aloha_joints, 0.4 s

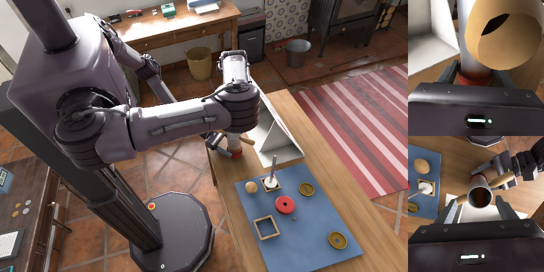R joints 85 6 -104 78 -76 -1 146, 462 22 985, -2 -1 -100, -29 96 0, 78. L joints 27 30 -98 61 37 21 -126, 457 33 811, 60 -76 -24, -79 -62 0, 70. Torso joints 876. Base. Camera 237 -579 1703, 10 63 -77, 94 -30 -13
[0.469, 0.522, -1.719, 1.072, 0.643, 0.372, -2.192, 0.63, 1.479, 0.098, -1.811, 1.367, -1.325, -0.024, 2.547, 0.71, 0.876, 0.000, 0.000, 0.000]

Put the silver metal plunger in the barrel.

[0.465, 0.512, -1.717, 1.052, 0.641, 0.377, -2.189, 0.54, 1.726, -0.004, -2.133, 1.357, -1.238, 0.331, 1.922, 0.37, 0.879, 0.000, 0.000, 0.000]
